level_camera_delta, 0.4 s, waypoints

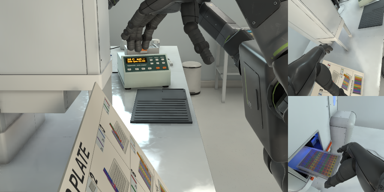R -190 147 1044, -2 81 -59, -100 0 4, 68, tips 15 -9 124, 15 103 124, 6 44 74, -10 40 66, -21 39 60. L 47 115 570, 0 100 1, 66 1 -75, 96, tips 15 30 113, 21 -123 112, 4 -123 114, -12 -124 110, -29 -120 89. Base. Camera 1280, 0 31 95, 100 1 0

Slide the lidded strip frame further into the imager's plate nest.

R501500498499500500499t500499500i500500500m500499500r500500500l501500500 L500501499t500500499i500499500m500500500r500500500l501499500 B500500500
